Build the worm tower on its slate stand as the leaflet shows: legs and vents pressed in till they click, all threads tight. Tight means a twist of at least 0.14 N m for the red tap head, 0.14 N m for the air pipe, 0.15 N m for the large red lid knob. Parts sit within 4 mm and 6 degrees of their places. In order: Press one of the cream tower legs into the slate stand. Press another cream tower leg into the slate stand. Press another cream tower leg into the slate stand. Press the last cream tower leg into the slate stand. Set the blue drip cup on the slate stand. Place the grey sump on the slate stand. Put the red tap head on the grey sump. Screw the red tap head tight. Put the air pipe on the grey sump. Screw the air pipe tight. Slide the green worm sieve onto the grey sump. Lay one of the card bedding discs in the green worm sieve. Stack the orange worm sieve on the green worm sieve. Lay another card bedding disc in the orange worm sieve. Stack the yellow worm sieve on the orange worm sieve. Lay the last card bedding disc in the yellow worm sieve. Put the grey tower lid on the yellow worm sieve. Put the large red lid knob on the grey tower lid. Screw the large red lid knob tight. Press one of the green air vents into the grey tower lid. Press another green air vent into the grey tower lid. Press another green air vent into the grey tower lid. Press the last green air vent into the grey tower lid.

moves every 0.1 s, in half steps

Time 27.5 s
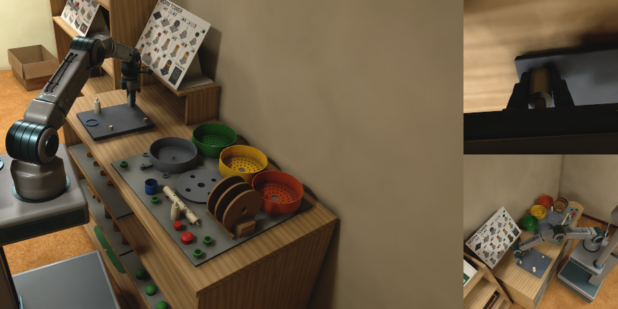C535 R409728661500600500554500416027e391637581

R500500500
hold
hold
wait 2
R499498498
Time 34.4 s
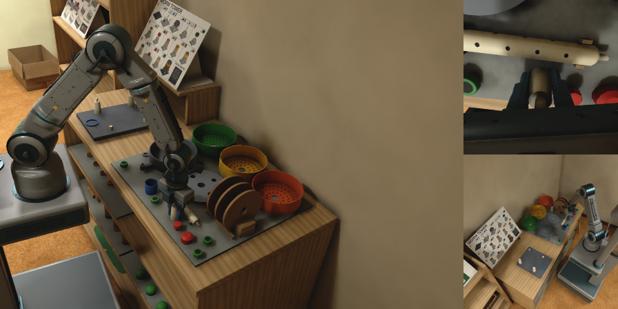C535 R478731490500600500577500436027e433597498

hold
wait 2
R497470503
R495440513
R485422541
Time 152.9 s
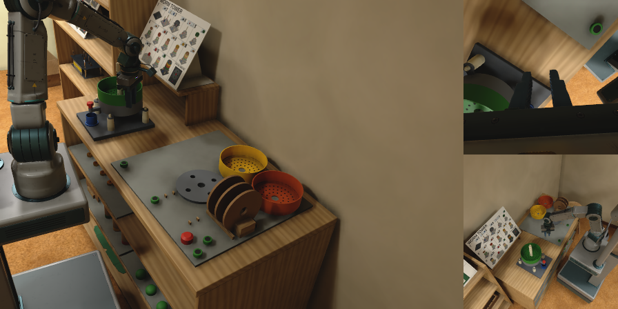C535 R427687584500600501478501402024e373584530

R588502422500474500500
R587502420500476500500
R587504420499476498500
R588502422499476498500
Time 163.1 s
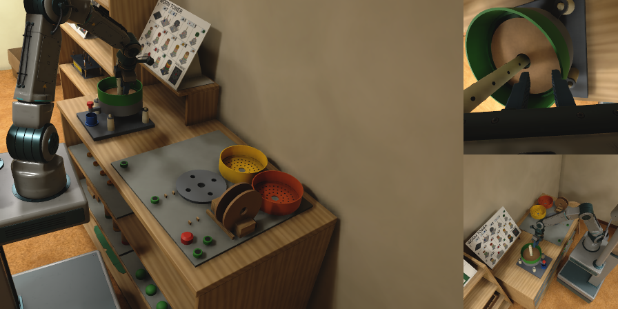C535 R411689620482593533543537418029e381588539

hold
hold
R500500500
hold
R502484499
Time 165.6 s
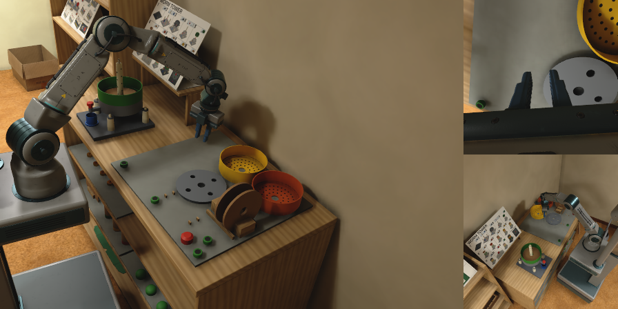C535 R495701559488599506589514457023e423603539

R595524434496482491500e560542493
R595526434497480493500e563544485
R595524434499480492500e565546478
R595526432498480490500
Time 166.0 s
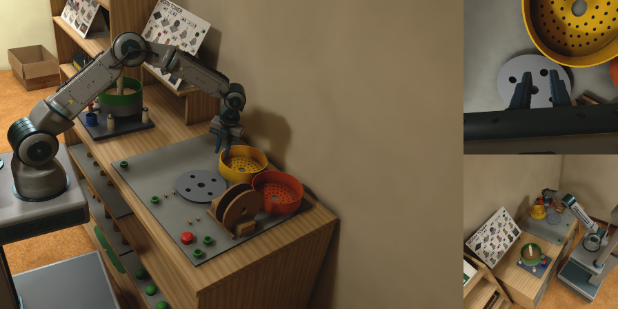C535 R514706546492600503595509469023e436613536

R595524434498480490500
R595524434498480490500
R595524434499480492500
R585522441499482492500
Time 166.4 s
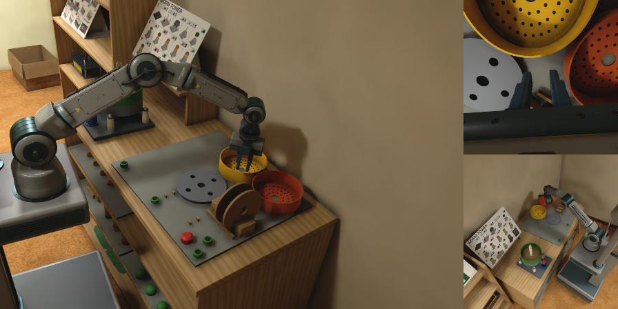C535 R533711532497600500599503483023e449624529

R570518450499486494500
R545512469499492494500
R520506487
R505500498
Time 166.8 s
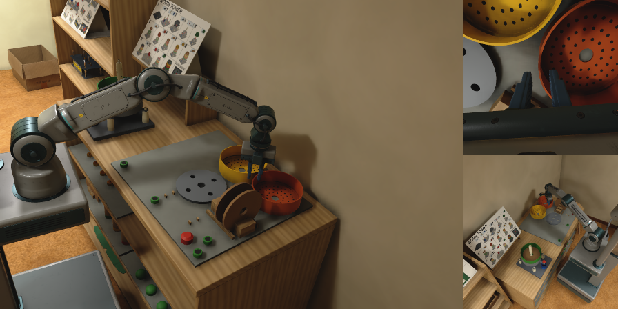C535 R541713526500600500599500488023e456632523

R500498500500500500500
hold
hold
R498516501
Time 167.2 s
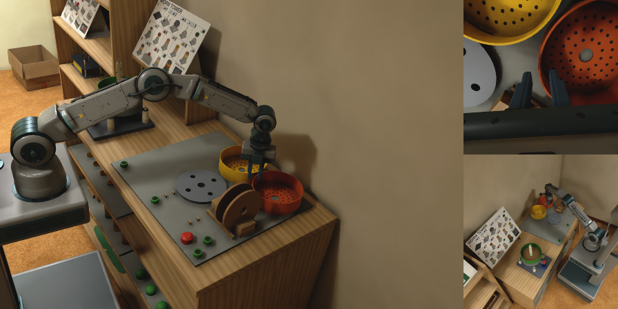C535 R541713526500600500599500488023e456632523

R496534500
R496550500
R498550501
R500544500
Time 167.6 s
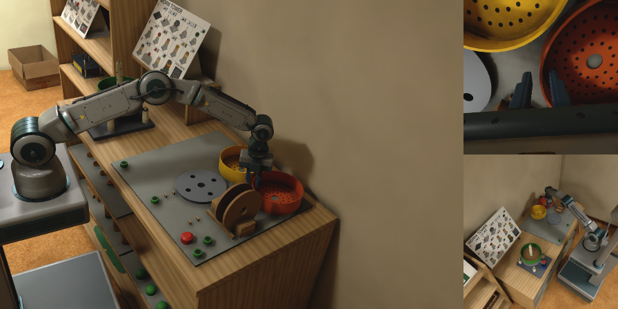C535 R541723526500600500599500488023e457635524

R500534500
R500518500
R500506500
hold
R500500500500500500477
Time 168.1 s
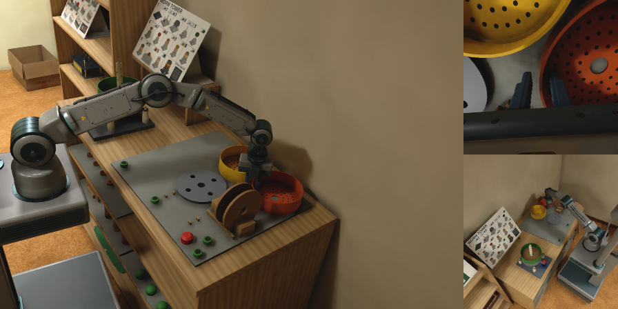C535 R541726526500600500599500488023e458637524

hold
hold
hold
hold
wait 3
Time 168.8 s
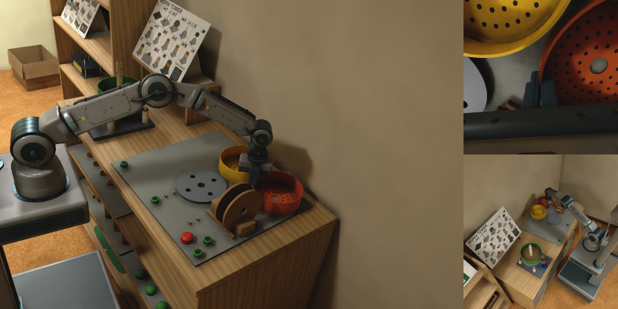C535 R541726526500600500599500488002e458637524

R498470501e492486506
R495440502e483468505
R489406509e472448506
R478396514e464438507
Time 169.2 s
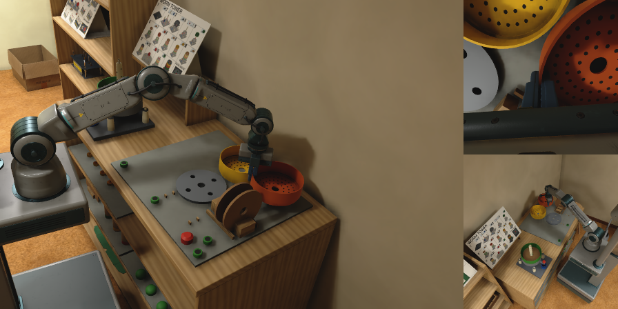C535 R539713528500600500599500488002e455632525

R465392524
R451400533
R439408540
R432418545
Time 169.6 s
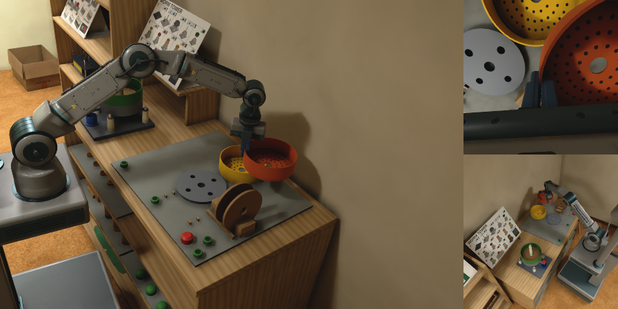C535 R529694534500600500599500488002e445617527

R426426550
R421434554
R417442559
R413448560e421448515
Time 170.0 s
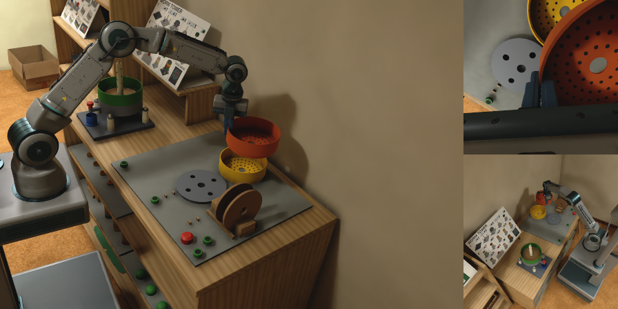C535 R513681546500600500599500488002e430604531

R413452560e421452513
R411456561
R409460562
R409466562
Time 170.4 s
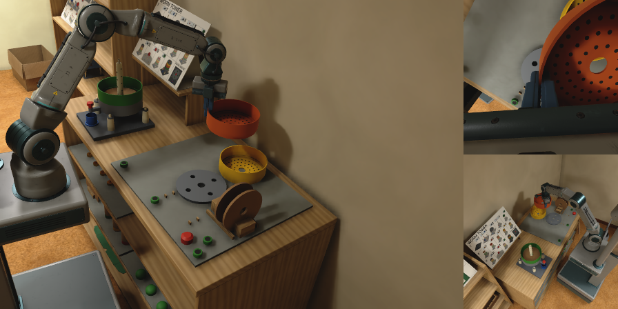C535 R494673558500600500599500488002e415594532

R407468563
R407470563
R406472565
R406474565
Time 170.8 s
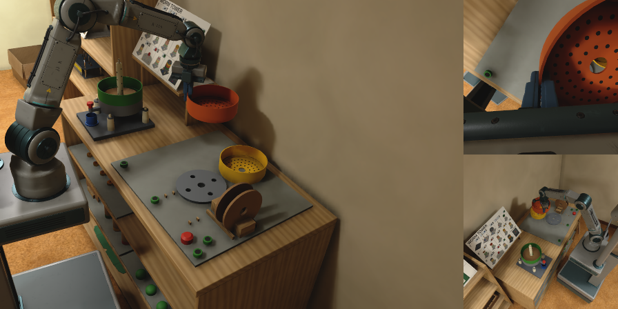C535 R476667571500600500599500488002e402588530

R406478565
R406478563e449486494
R406478563
R406478563
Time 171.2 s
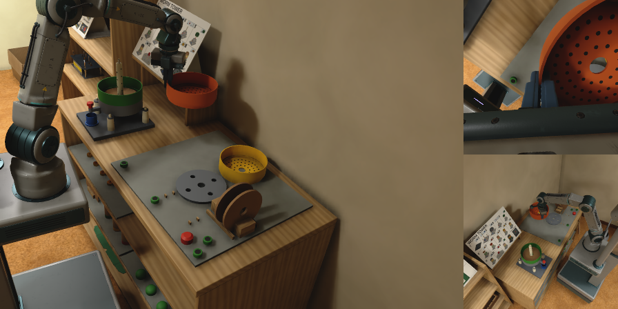C535 R456663585500600500599500488002e392585529

R406478563
R406478563
R405478566502498499500
R406478565
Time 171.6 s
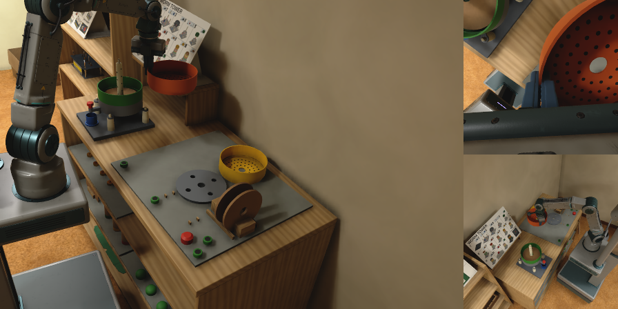C535 R437659598500600500599500489002e386584528

R406478563
R406480563
R404480564
R406478565e469510529
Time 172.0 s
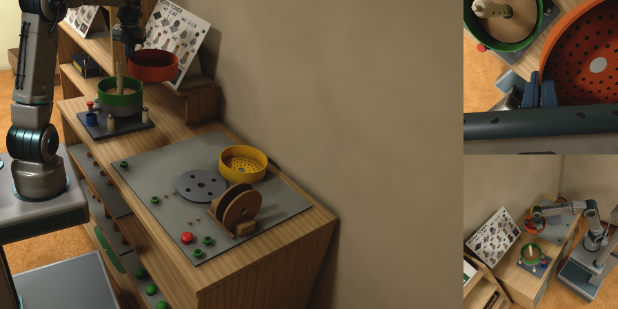C535 R418654611500600500599500489002e381585531

R406478565
R406478563
R406480563
R406480563
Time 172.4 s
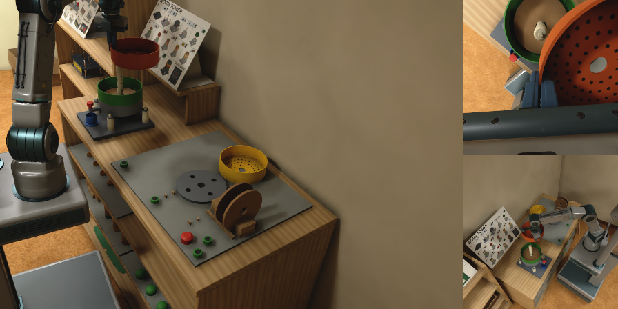C535 R399650624500600500599500488002e375588538

R406488563
R411496561
R433518547
R458532529
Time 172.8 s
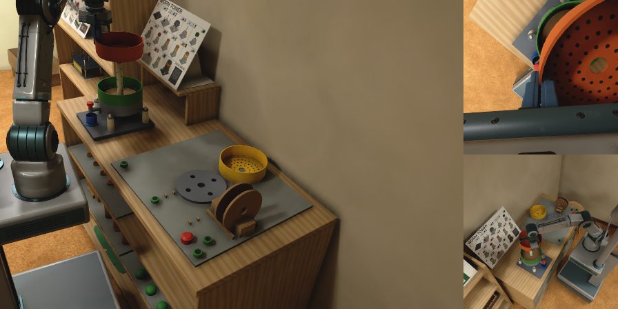C535 R384650635500600500599500489002e370593548

R481526513
hold
hold
hold
hold
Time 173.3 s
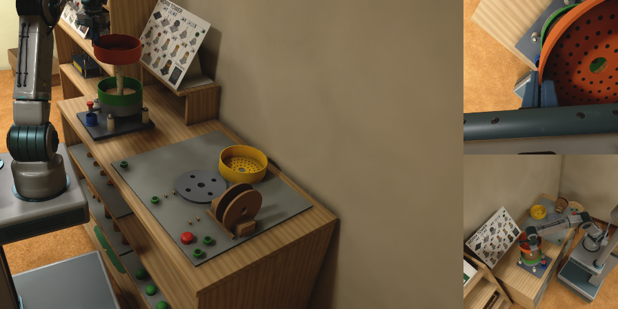C535 R382654636500600500599500489002e369594549

R503512501
R503526501499500498500
R503538501
R502540499
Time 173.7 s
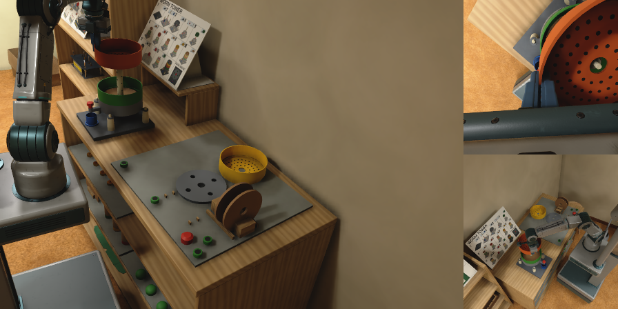C535 R382659637500600500599500489002e369595550

R502546499500500500500
R502554499501500502500
R501568497501500506500e497508508
R501574497501500506500
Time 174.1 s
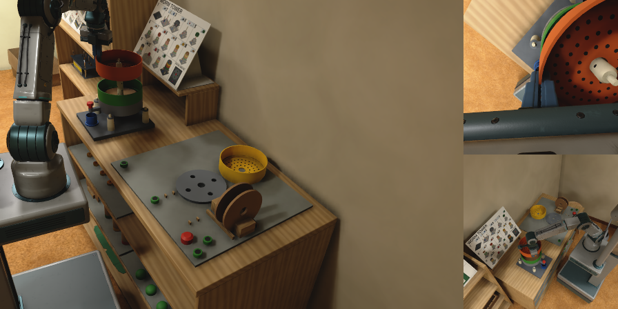C535 R382670637498600500599502489002e369596551

R501570497501502506500
R502556499502502504500
R501536497501500502500
R499520498
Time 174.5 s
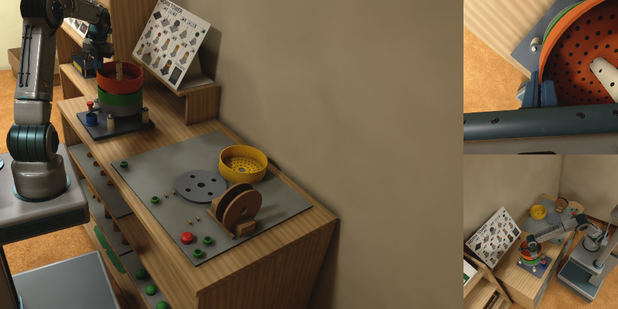C535 R382682636494600501599506489002e370597553

R500510500
R504506500
hold
R504504498
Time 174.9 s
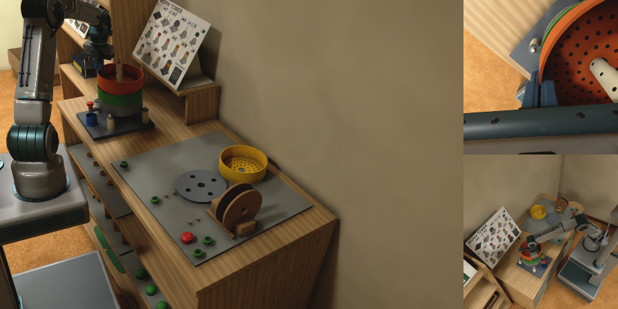C535 R383684636494600501599506489002e370598554

R500508500499500494500
R497512499500500489500
R497514499500500489500
R497514499499500494500
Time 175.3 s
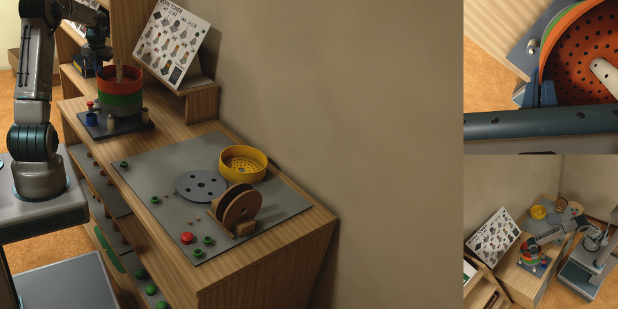C535 R382687636499600501599501489002e368598554

R500512500498500496500
R498508501500500496500
hold
hold
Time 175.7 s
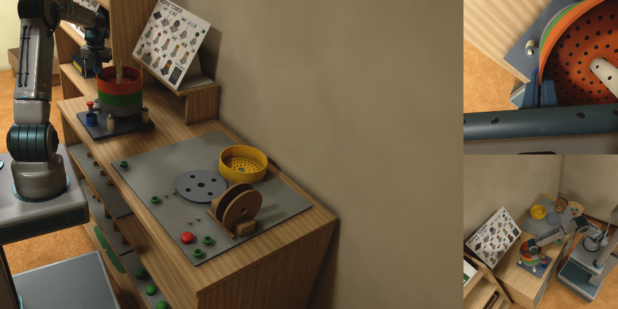C535 R382688636501600500599499489002e367599555

hold
R500498500
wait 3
R500500500499500498522
R500498500500500500500
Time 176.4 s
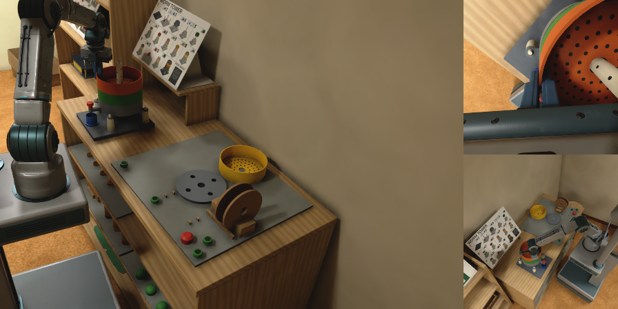C535 R382688636501600500599499489018e367599555

R500474500
R504444494
R517426473500504500500
R532430449500506500500
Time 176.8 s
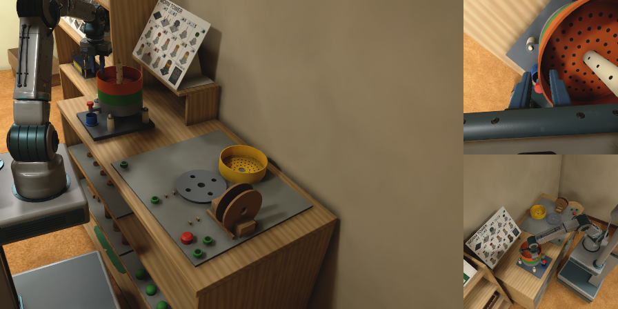C535 R383679635501600500599499488024e368596551

R550456425500510500500
R561484410500512500500
R567502405498514501500
R572506405497514499500
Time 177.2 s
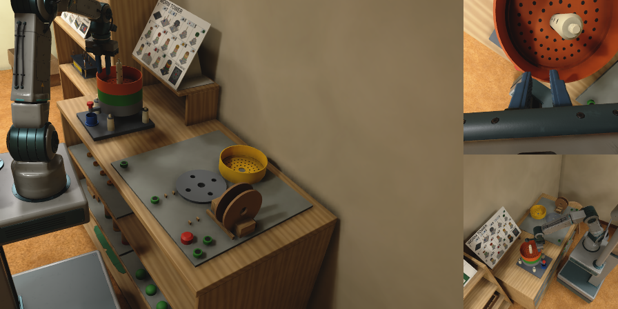C535 R394674618501600500598500480024e373587537

R573508407499514498500
R573510409500514500500
R577508411500512500500
R579508413498512501500
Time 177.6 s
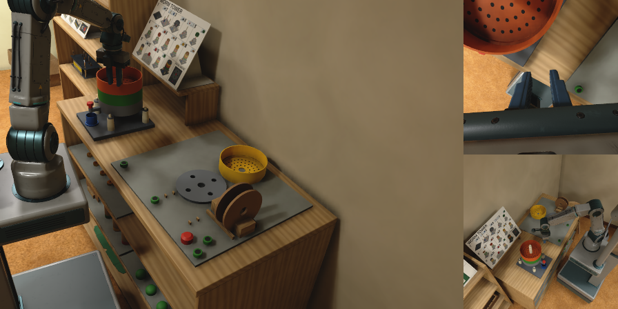C535 R409675599501600501596499471024e377582524

R580508414498514501500
R582510414500514500500
R583510415500514500500
R584508417499514498500
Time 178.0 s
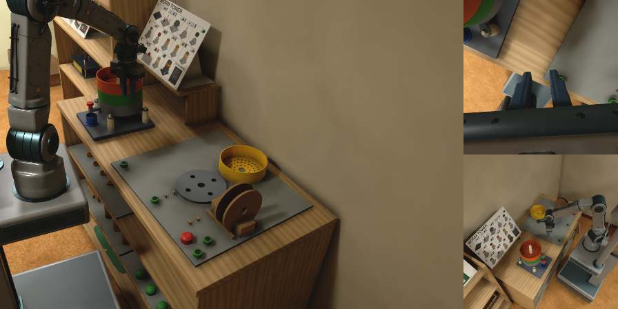C535 R425677582500600500592500462024e381580516

R585508419499514498500e510498487
R585510421499514498500e510500493
R586508423500512500500
R588508422498514501500
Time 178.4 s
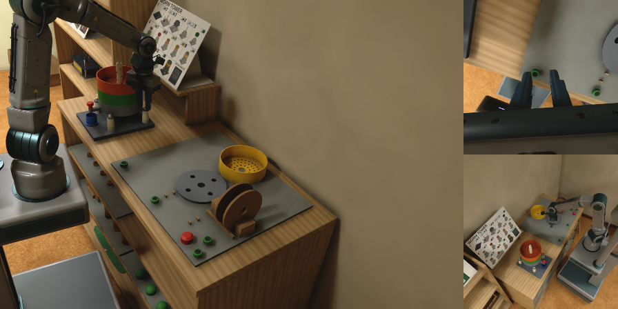C535 R443679566501600500588500453024e384580514

R590508421498514501500
R588510422499514498503
R589510424499514498500
R589510424500514500500
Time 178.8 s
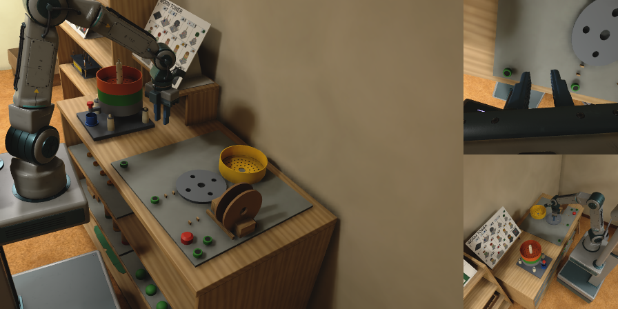C535 R460681549500600500583500445027e390581517

R591510425500512500500
R591508423500512500500
R591508423499514498500
R589508424499514498500e561526525
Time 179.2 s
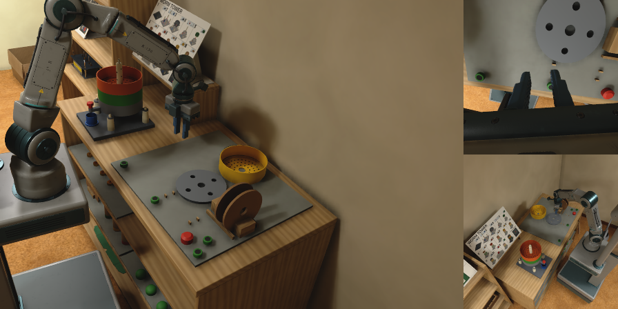C535 R476683536500600500579500438027e401585521

R589510424500514500500
R589510424500514500500
R591510423500514500500
R589508424499514498500
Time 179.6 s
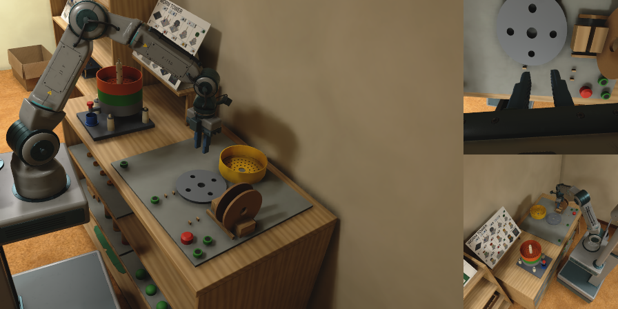C535 R497685518499600500571500430027e416592524

R586508423499512498500
R585510421499512498500e579548487
R587510420502514499500e581554480
R582510422500514500500
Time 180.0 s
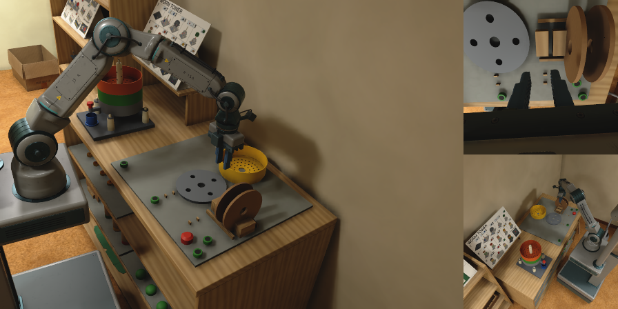C535 R514687502500600500565500424027e432602521

R566516436500510500500
R546522456499508498500
R523518477
R508506492
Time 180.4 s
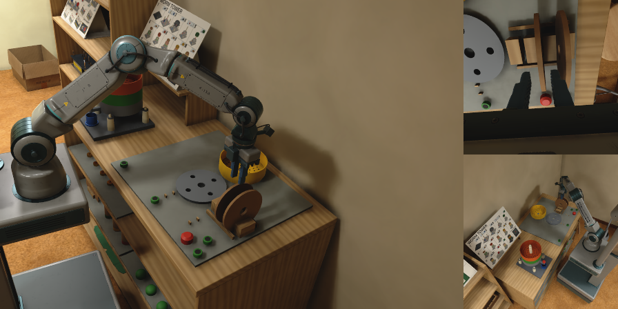C535 R524690492500600500560500420027e442609517

R500500500
hold
hold
R502518504500498500500
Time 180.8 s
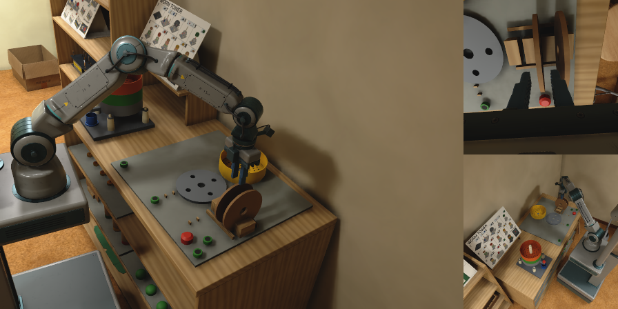C535 R524690492500600500560500420027e442609517

R501534506502496499500
R502544504
R500534500500498500500
R500522500
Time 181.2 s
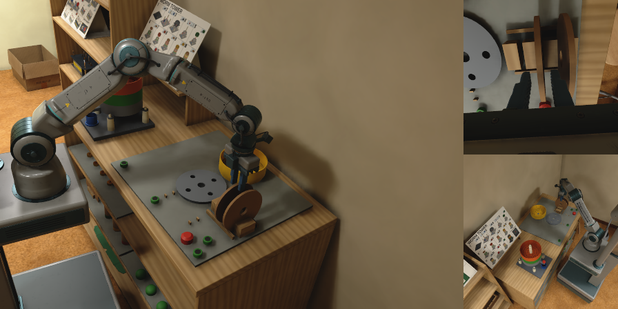C535 R525697493500600500562500421027e444611517

hold
hold
R499498498500500500473
hold
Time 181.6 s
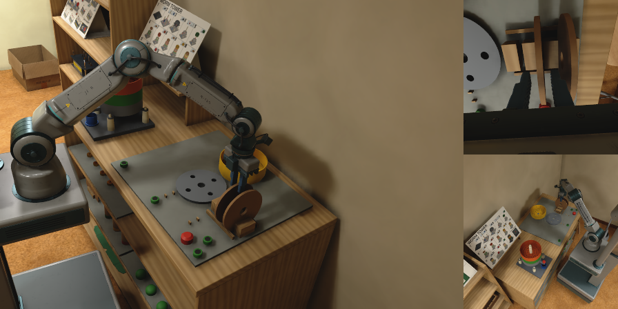C535 R525699493500600500562500421027e444612517

hold
hold
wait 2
R500470500
R497438503
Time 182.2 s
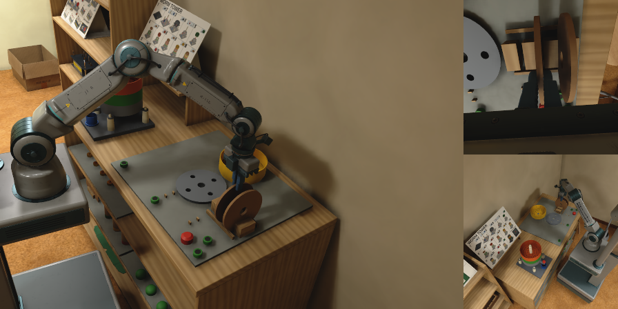C535 R525697493500600500562500421007e444611517

R484414518505502502500e472470501
R465414539510502509500
R440434568518502516500
R424456581523502518500
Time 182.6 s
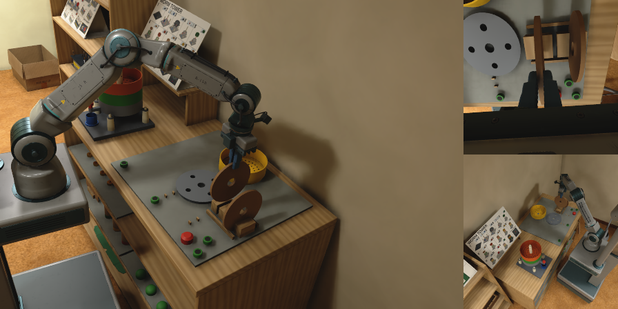C535 R518681500495600506561508421007e437604517

R416472592527504521500
R413474595527504521500
R413476595527504521500e454468505
R413474595527502521500e454470505
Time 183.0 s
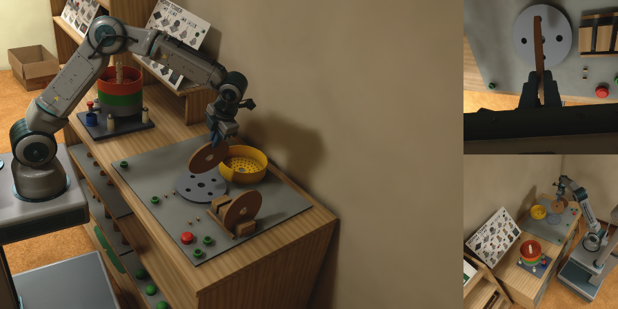C535 R501675519483595525556530423007e427596518

R413472595529502520500e457472501
R415472594529504520500
R415472594529504520500
R415472594529504520500
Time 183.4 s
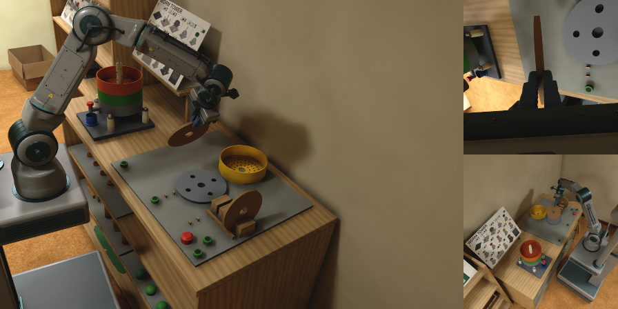C535 R484670538471586543549551429007e418591517

R415472594529504520500
R415470594529504520500
R415470594529502520500
R415470594529502520500
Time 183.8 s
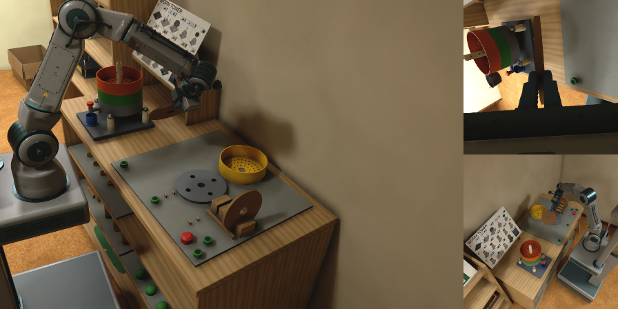C535 R467664557462571559539570440007e409586515

R416470592528504518500
R416470592528504518500
R418470591530504518500e466488502
R418470593530504518500
